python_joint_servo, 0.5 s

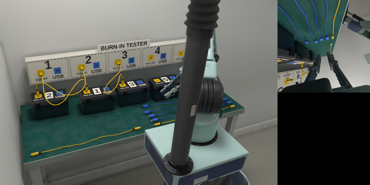R joints 27 53 -17 96 49 87 15, 423 -104 132, -2 83 -56, -100 -4 -3, 27. Torso joints 340. Camera -530 473 795, 78 -35 -52, -39 -92 4
arm.servo_j([0.479, 0.920, -0.301, 1.675, 0.856, 1.522, 0.264])
arm.gripper.move(0.027)
torso.move(0.340)

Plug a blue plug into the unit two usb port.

arm.servo_j([0.466, 1.097, -0.257, 1.676, 0.961, 1.403, 0.204])
